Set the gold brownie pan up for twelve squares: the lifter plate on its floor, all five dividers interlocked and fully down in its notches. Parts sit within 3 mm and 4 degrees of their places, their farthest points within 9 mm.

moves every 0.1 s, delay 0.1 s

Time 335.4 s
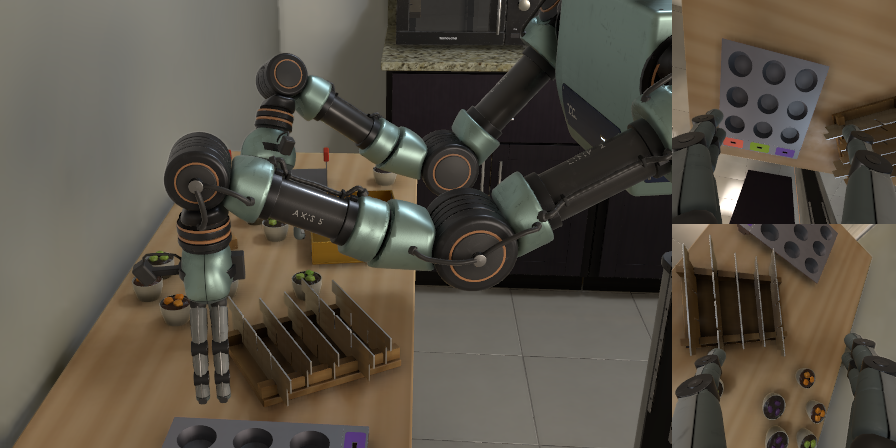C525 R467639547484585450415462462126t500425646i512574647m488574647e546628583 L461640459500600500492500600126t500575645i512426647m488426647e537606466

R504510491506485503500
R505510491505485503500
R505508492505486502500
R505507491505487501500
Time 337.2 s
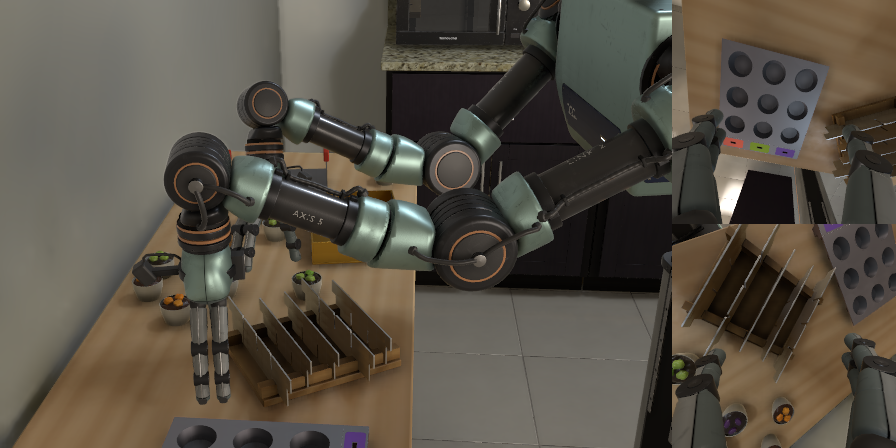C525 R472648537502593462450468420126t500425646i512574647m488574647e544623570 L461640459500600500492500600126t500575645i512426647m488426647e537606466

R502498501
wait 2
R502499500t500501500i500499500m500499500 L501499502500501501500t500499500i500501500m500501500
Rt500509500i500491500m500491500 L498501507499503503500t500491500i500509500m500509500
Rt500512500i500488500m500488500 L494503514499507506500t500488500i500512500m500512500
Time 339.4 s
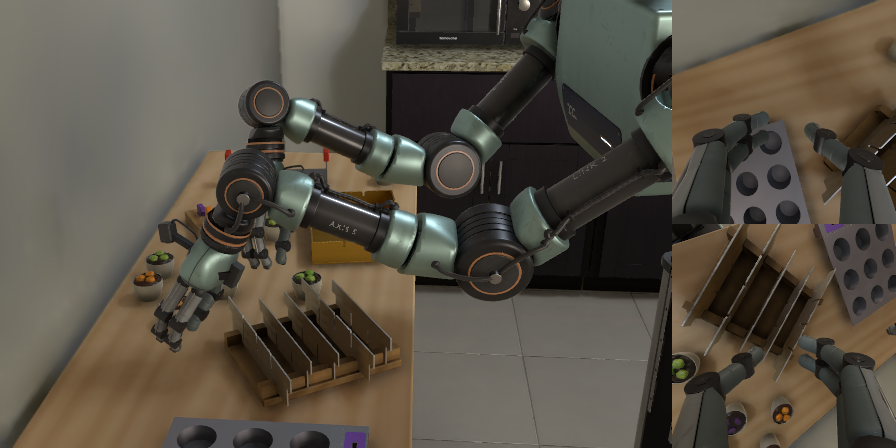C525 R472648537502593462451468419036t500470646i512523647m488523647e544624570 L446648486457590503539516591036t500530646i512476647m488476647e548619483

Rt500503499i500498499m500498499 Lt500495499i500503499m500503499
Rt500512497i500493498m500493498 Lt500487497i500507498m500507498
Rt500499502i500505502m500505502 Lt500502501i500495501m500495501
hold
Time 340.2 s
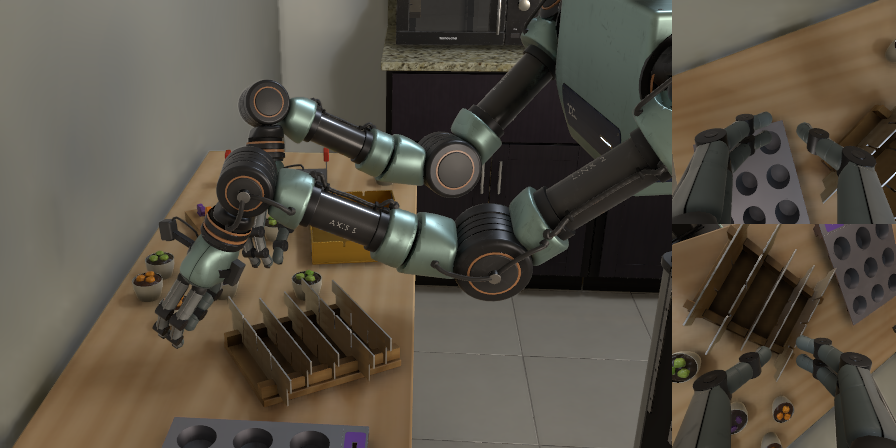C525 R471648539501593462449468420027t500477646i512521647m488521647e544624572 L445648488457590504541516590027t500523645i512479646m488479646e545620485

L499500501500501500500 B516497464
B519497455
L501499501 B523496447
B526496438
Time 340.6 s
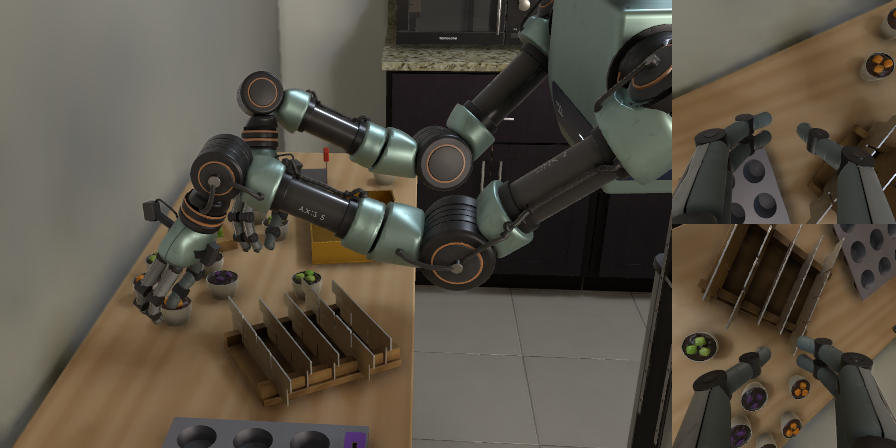C525 R466648557497593462441468426027t500477646i512521646m488521646e541623582 L434648509457590509551516584027t500523645i512479646m488479646e532620495

B529495432
B530494429
B533493424
L502498501 B535493419
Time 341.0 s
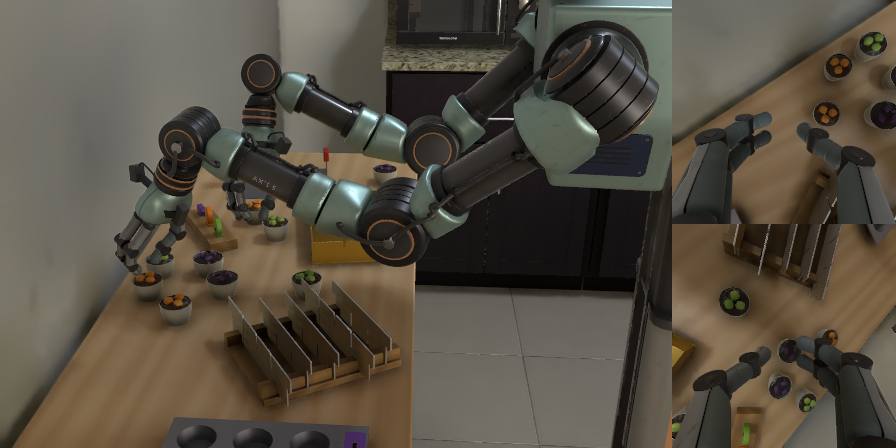C525 R461648589490593464427468439027t500477646i512521646m488521646e541624599 L420648548460590518567516572027t500523645i512479646m488479646e513620517

B535494418
B535493416
B536493415
B536493416
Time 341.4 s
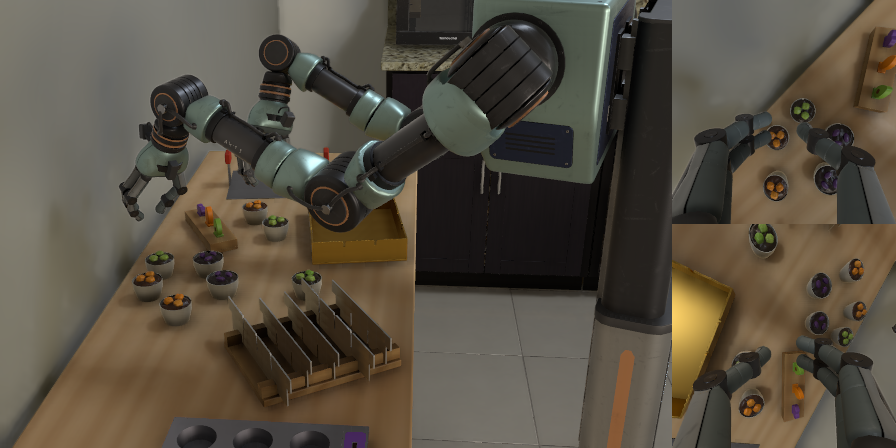C525 R465648628481593467415468459027t500477646i512521646m488521646e544624619 L415648599466590527583516554027t500523645i512479646m488479646e498620545

B535493419
B533493422
B532494424
B530495430
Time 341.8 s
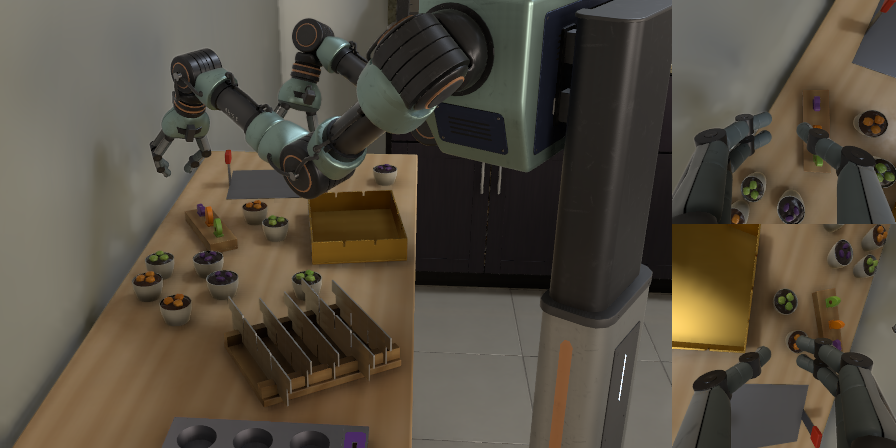C525 R477648664474593472407468480027t500477646i512521646m488521646e552624636 L422648647473590534593516533027t500523645i512479646m488479646e490620575

B527495436
B524496444
B520497452
B517497460
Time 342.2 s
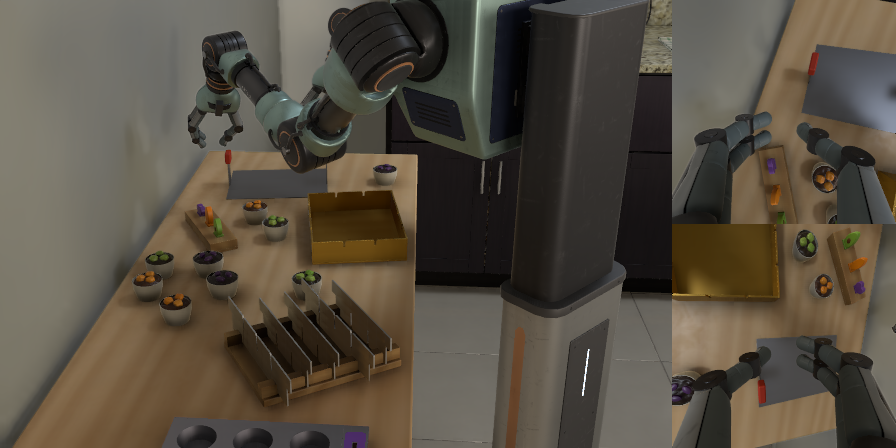C525 R490648687470593477405468495027t500477646i512521646m488521646e558624645 L433648679479590538597516518027t500523645i512479646m488479646e488620593

R500498498500500500500 B513498469
B510499478
B505500487
R500499498
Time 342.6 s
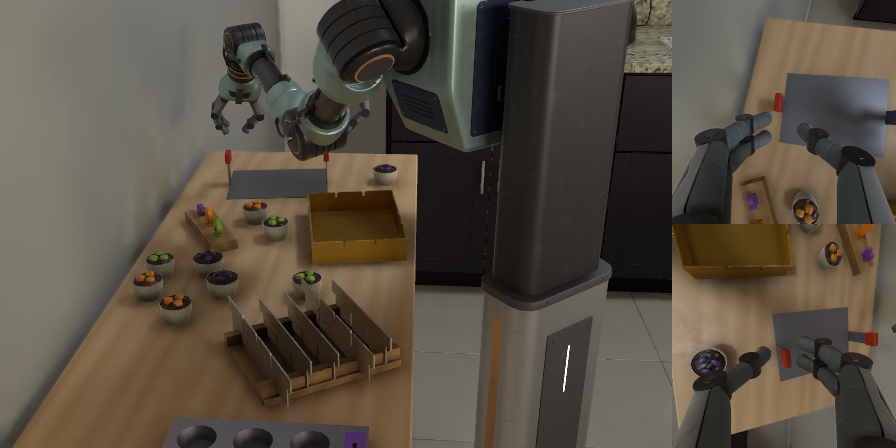C525 R500648700468592480405468505027t500477646i512521646m488521646e564624652 L443648698482590540598516508027t500523645i512479646m488479646e489620607

hold
hold
hold
hold
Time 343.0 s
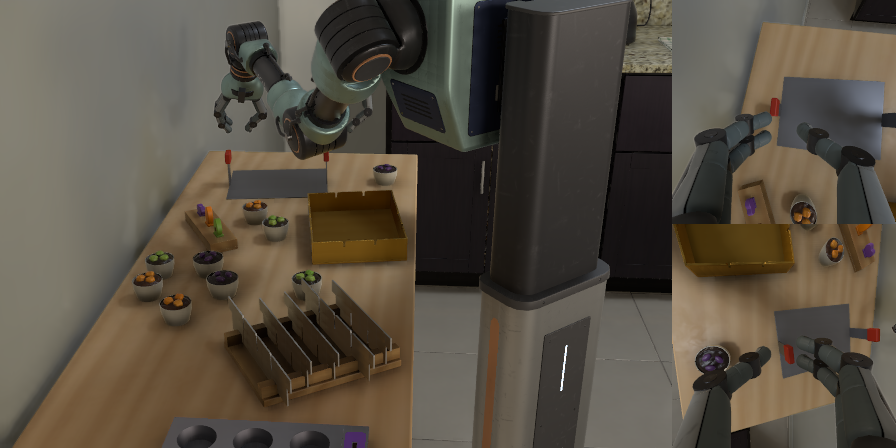C525 R501648699468592480405468505027t500477646i512521646m488521646e564624652 L443648697483590540598516508027t500523645i512479646m488479646e489620607

hold
hold
hold
hold
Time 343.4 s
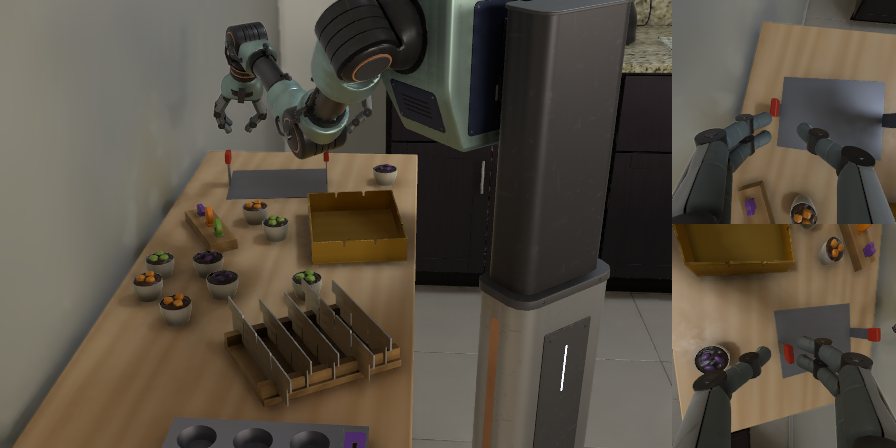C525 R501648700468592480405468505027t500477646i512521646m488521646e564623652 L443648698483590540598516508027t500523645i512479646m488479646e489620607

hold
R496506504 L496506504
R490514509 L490514509
R484522515 L483523514500499500500
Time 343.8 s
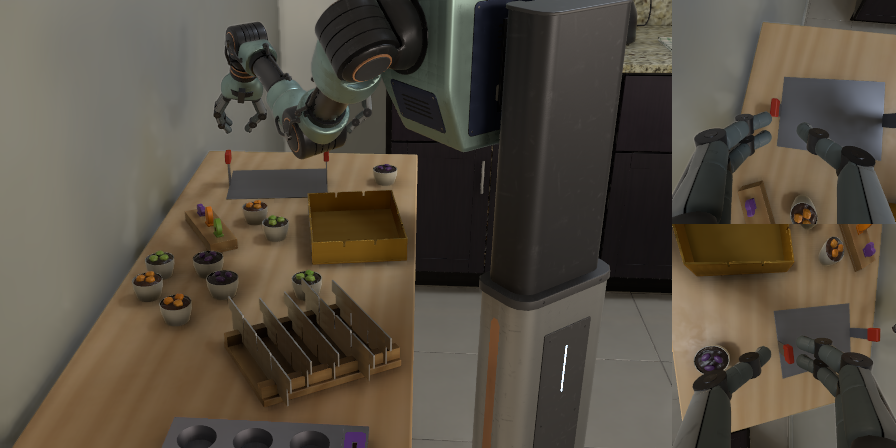C525 R499650701468592480405468505027t500477646i512521646m488521646e563622653 L442650699483590540598516507027t500523645i512479646m488479646e487618608

R481528517 L480529517
R486531513 L486531512
R494530505 L494530505
R500525500 L500525500
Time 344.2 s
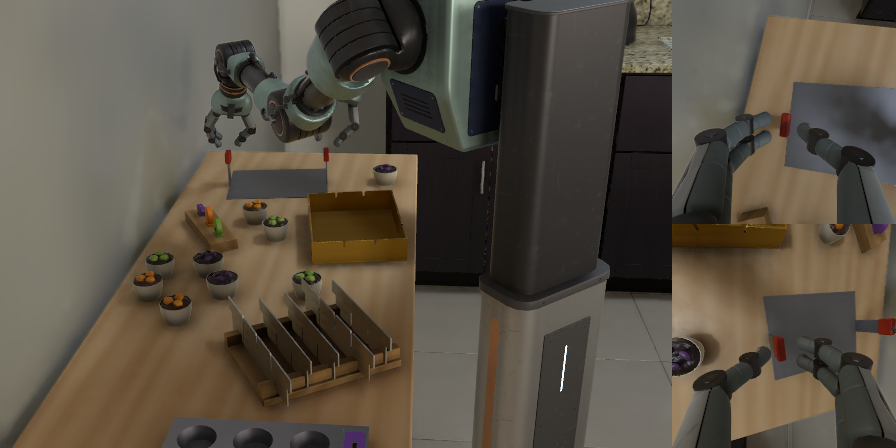C525 R493662707468593479405469505027t500477646i512521646m488521646e562618657 L435662705483590539598515508027t500523645i512479646m488479646e482612610

R502519498 L501518498
R502510499 L501510498
L501503498
hold
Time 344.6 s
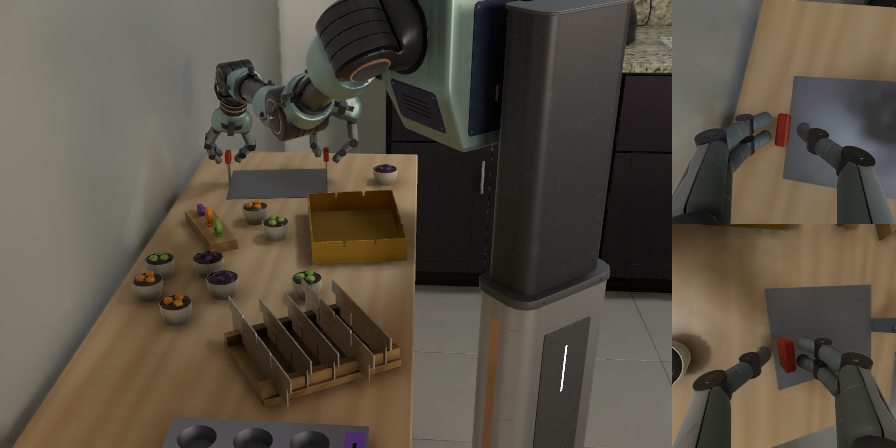C525 R493669707468592480405468505027t500477646i512521646m488521646e563618657 L435669705482590540598516508027t500523645i512479646m488479646e481612610

hold
Rt500505500i500496500m500496500 Lt500496500i500503500m500503500
Ri500495500m500495500 Lt500495500i500504500m500504500
Rt500505500 Lt500495500
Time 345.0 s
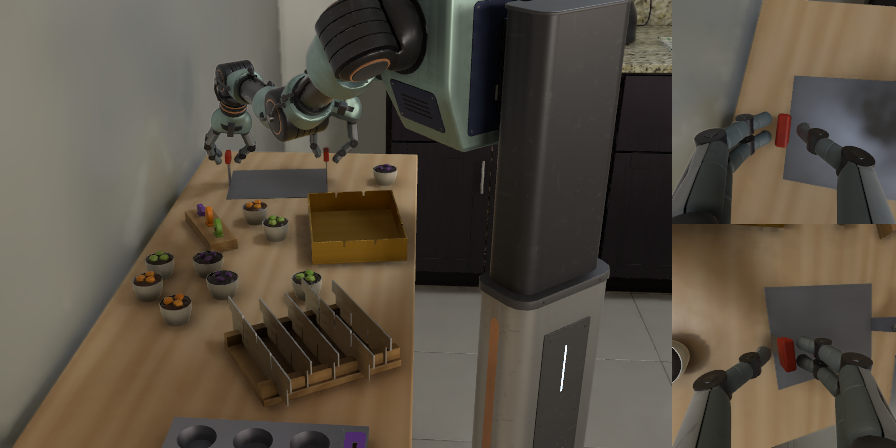C525 R493669707468592480405468505024t500479646i512520647m488520647e563619657 L435669705482590540598516508024t500521645i512480646m488480646e481613610

Rt500505500i500495500m500495500 Lt500495500i500504500m500504500
Rt500505500i500495500m500495500 Lt500495500i500504500m500504500
Rt500505500i500495500m500495500 Lt500495500i500504500m500504500
Rt500505500i500499500m500500499 Lt500495500i500504500m500504500
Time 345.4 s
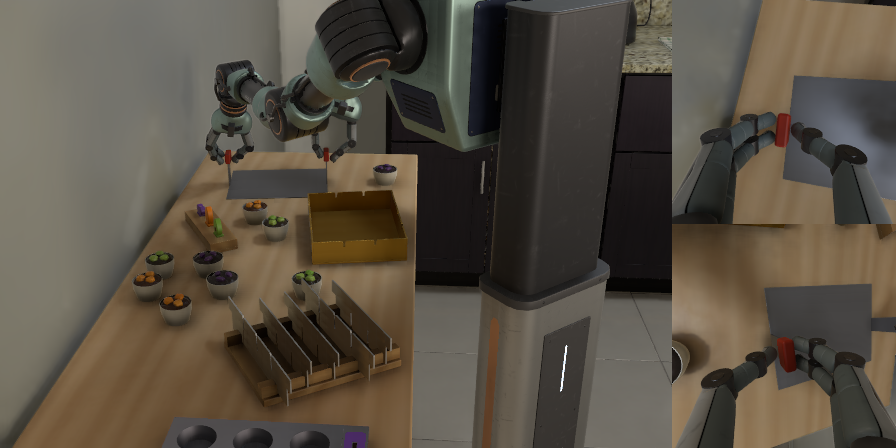C525 R493669707468592480405468505013t500485646i512515647m488515647e563618657 L435669705482590540598516508013t500515645i512485646m488485646e481613610

Rt500505498i500496498m500496498 Lt500501500i500504501m500504501
Rt500517491i500486494m500486494 Li500501500m500504500
Rt500526484i500477489m500477490 Lt500487495i500508497m500508497
Rt500529482i500474488m500474488 Lt500475487i500516492m500515492
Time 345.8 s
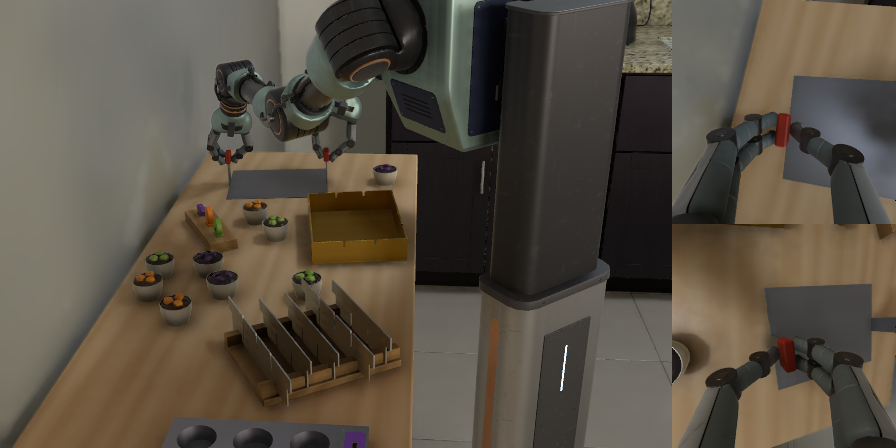C525 R493669707468593480405468505008t500489645i512514646m488514646e563618657 L435669705482590540598516508011t500515646i512487647m488488647e481613610

Rt500528483i500475488 Lt500467480i500522488m500522488
R501497499t500527483 L501497499t500469481
R501488499 L501488499t500470482i500523489
R501476499 L500476498m500523489
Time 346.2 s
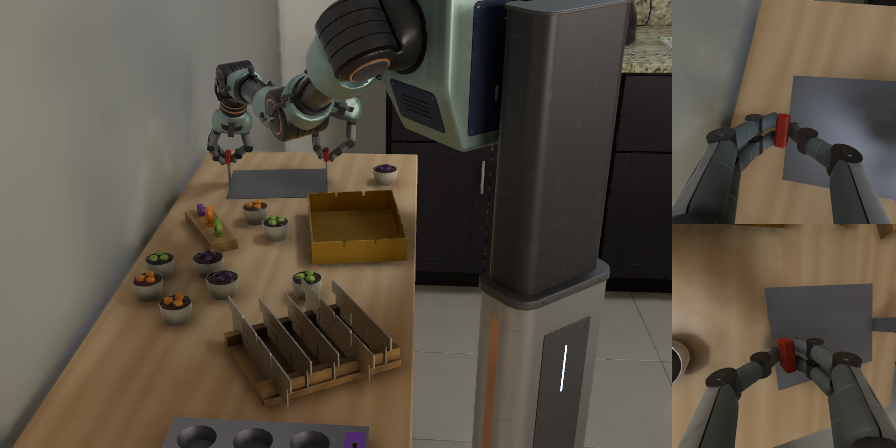C525 R493668707468593480405468505007t500489644i512513646m488513646e562618657 L435668705482590540598515508006t500511645i512488646m488488646e481613610

R501461499 L500460498
R501451498 L501451498
R501454499 L501454499
R501467499 L501467499
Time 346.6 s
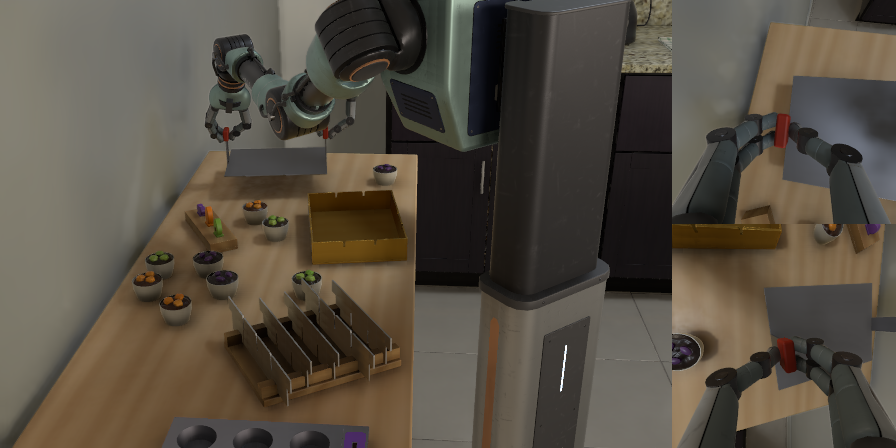C525 R493651707468593480405468505007t500489644i512513646m488513646e560616658 L435651705482590540598516508006t500511645i512488646m488488646e482611611

R501482499 L501482499
R501493499
hold
L501498498
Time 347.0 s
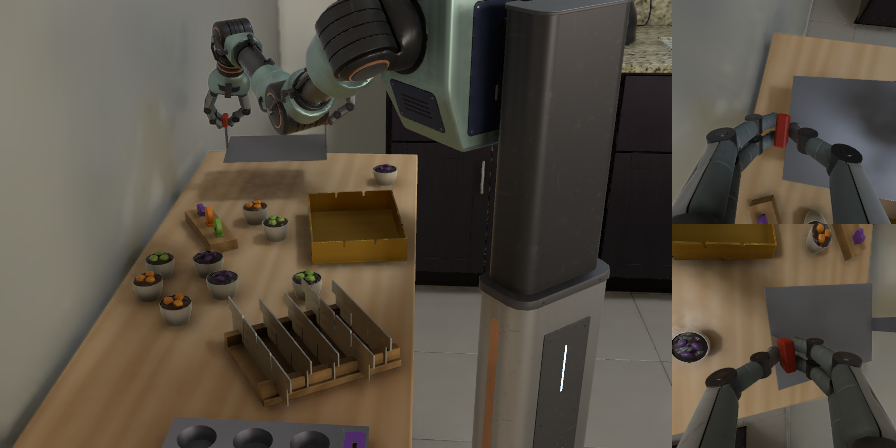C525 R493647707468593480405468505007t500489644i512513646m488513646e560614659 L435647705482590540598516508006t500511645i512488646m488488646e481610612

hold
L501498498
B499497503
B498492509
B497486516
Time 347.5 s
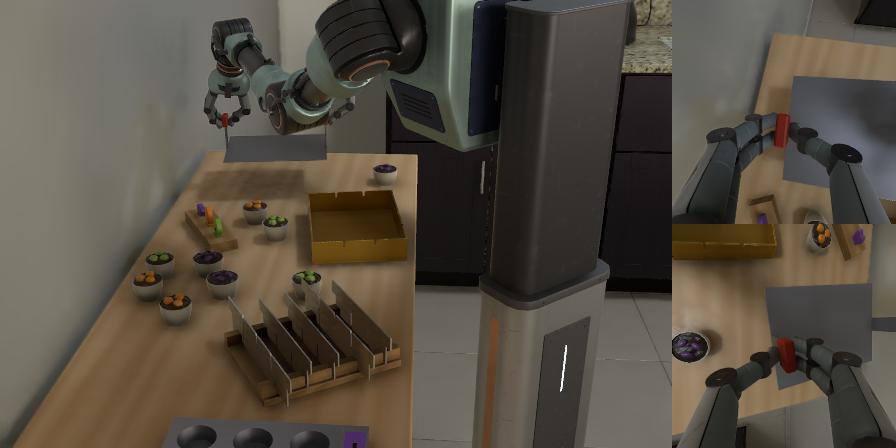C525 R492647707468593480405468505007t500489644i512513646m488513646e560614659 L435647705482590540598515509006t500511645i512488646m488488646e482610611

B495479522
B494473528
B493467535
B492463541
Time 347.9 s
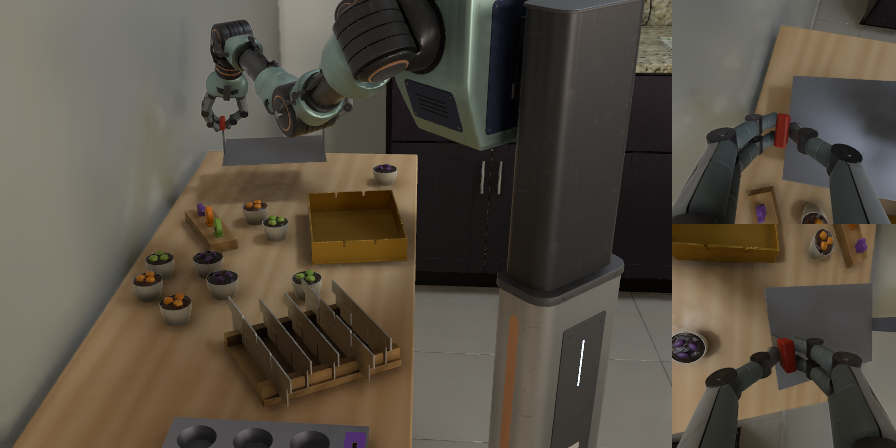C525 R491647705470593478405468498007t500489644i512513646m488513646e563615662 L434647698480590538598515516006t500511645i512488646m488488646e489610609

B491458546
B490452552
B490448556
B490444561
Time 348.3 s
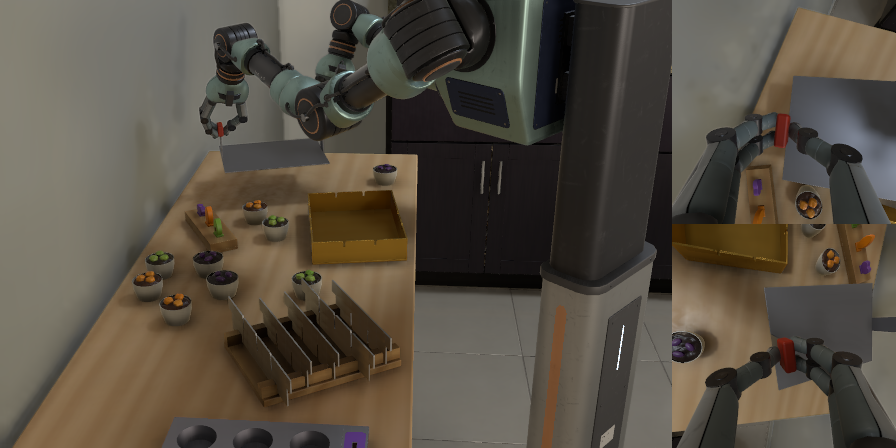C525 R490647700473593474406468485007t500489644i512513646m488513646e567614668 L434647686474590535594515529006t500511645i512488646m488488646e502610604

Lt500471483i500523488m500523488 B489439567
B488437569
B488434572
L501498499 B488429577
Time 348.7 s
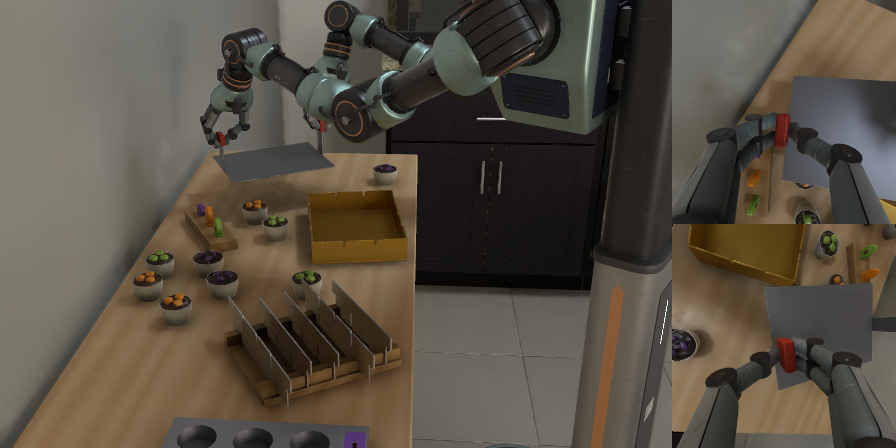C525 R490647695478593469410468469007t500489644i512513646m488513646e570614675 L437647671469590530588516545006t500511645i512488646m488488646e515610602

Rt500526484i500475487m500475487 B488428578
B487427579
B487427580
B487425582
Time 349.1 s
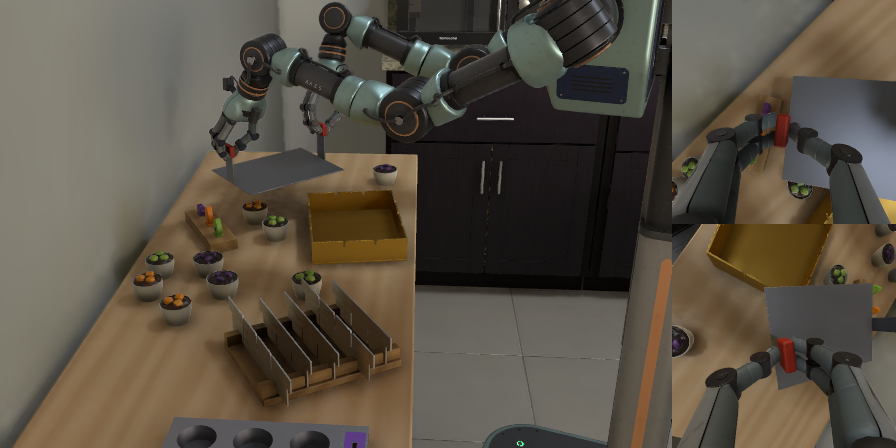C525 R490647687485593465419468450007t500489644i512513646m488513646e573614686 L444647653463590523576516563006t500511645i512488646m488488646e536610603

B488425581
B487424582
B487426580
B487429578
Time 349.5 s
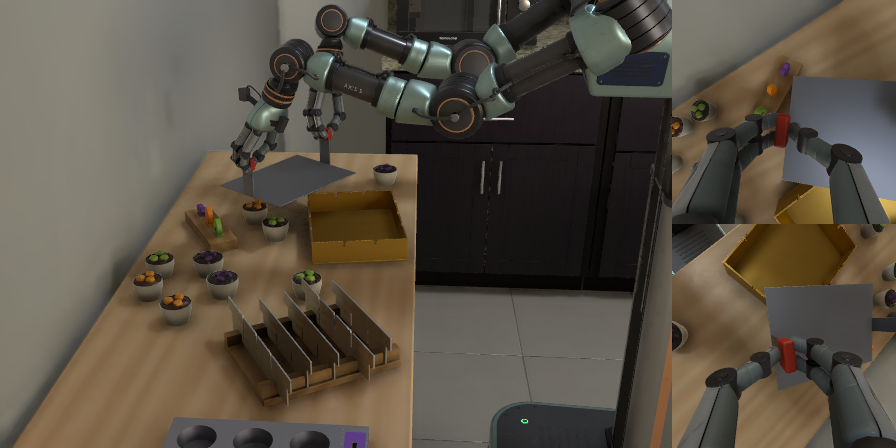C525 R493647679495593462436468430007t500489644i512513646m488513646e573614702 L458647633458590512556516581006t500511645i512488646m488488646e562610611

B488429577
B488432574
B489435571
B489438567
